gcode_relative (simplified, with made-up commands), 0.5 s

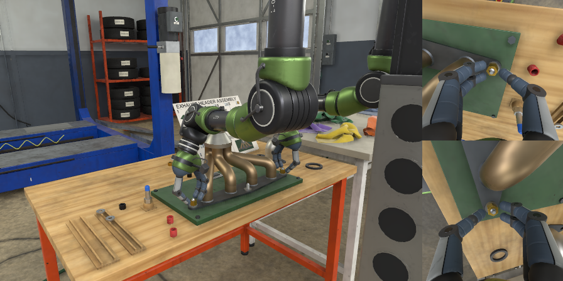R 400 -211 55, 21 0 -98, 98 -2 21, 24, tips 0 -21 145, 12 20 147, -12 20 147. L 401 208 54, 1 -16 -99, -4 99 -16, 21, tips 0 20 145, 12 -19 146, -12 -18 146. Base. Camera -311 693 453, 76 -60 -25, -62 -78 -1

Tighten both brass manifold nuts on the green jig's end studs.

T1 G91 G1 X2.7 Y-2.5 Z-0.8 A-0.6 B2.9 C57.4 S23.7
T2 G91 G1 X-2.6 Y-1.7 Z0.5 A-2.4 B-0.9 C57.3 S23.4
T2 M100 (thumb) 0.0 0.5 1.0
T2 M100 (middle) 0.0 -0.9 0.5
